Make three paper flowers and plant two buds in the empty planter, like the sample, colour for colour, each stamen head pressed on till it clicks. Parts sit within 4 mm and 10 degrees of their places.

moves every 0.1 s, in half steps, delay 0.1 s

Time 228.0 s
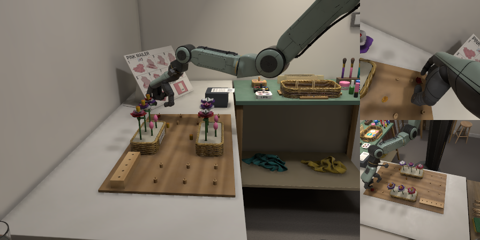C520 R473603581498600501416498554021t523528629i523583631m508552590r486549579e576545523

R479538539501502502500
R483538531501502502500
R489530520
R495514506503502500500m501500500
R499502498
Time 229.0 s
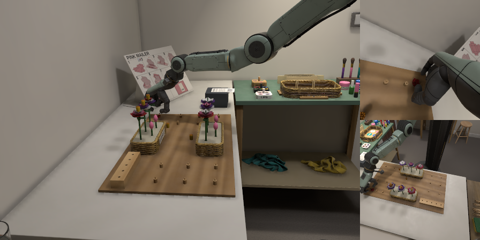C520 R469611589497600502417497555020t522529629i523584630m508552590r486549579e569536529

R502530499
R502532499498498501500
R500524500
R500512500
hold
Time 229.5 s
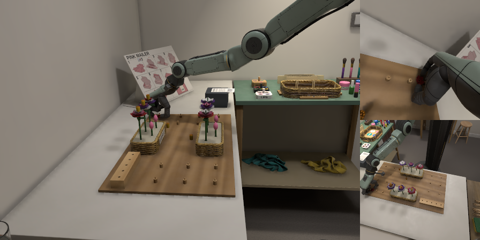C520 R469618588497600501416497554020t522529629i523584630m508552590r486549579e567533531

hold
hold
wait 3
R501500502t500503500i500497501
Rt500505500i501496501
Ri501495500
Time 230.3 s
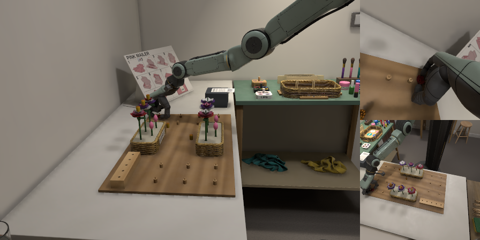C520 R469618588497600501416497554017t522531629i523582631m508552590r486549579e567533531

Ri501496500
Rt500502500
Rt500497500i500499500
Rt500498499i500499499m500500498r500500499
Rt500500499i500497499m500500497r500500498
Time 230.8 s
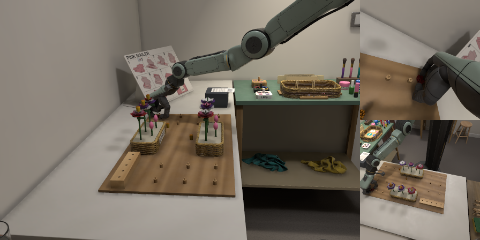C520 R469618588497600501416497554014t522531629i524578631m508552589r486549579e567533531

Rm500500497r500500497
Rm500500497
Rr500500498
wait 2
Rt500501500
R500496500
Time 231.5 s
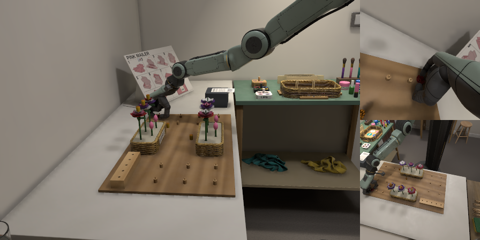C520 R469618588497600501416497554013t522533628i523577630m508552585r486549576e567533531

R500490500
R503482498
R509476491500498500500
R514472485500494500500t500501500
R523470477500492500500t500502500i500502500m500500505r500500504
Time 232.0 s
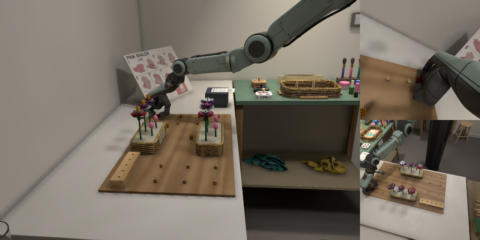C520 R471613587497600501415497553011t522533628i524576630m508552585r486549576e572539528

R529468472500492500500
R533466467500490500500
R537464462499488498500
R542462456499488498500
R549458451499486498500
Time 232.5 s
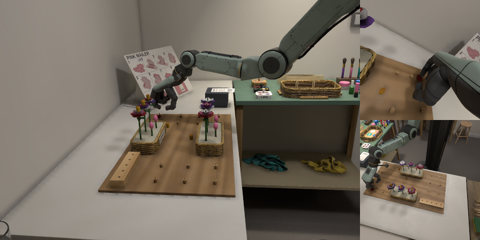C520 R480604578497600502411496545011t522535628i524578630m508552590r486549579e584552520

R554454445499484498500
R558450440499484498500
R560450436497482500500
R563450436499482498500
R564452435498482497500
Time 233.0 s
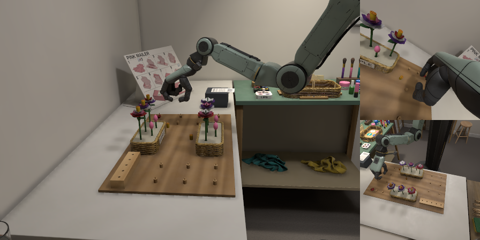C520 R495590562496600502405495531011t522535628i524578630m508552590r486549579e598562511

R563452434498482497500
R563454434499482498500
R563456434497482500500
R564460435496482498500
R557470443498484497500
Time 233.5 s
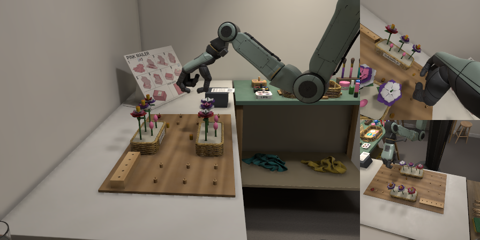C520 R513577544495600501401495514011t522535628i524578630m508552590r486549579e609568504

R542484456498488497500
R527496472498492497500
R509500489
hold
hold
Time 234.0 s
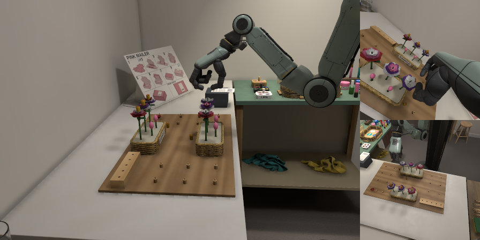C520 R522574535497600501400497507011t522535628i524578630m508552590r486549579e612569501

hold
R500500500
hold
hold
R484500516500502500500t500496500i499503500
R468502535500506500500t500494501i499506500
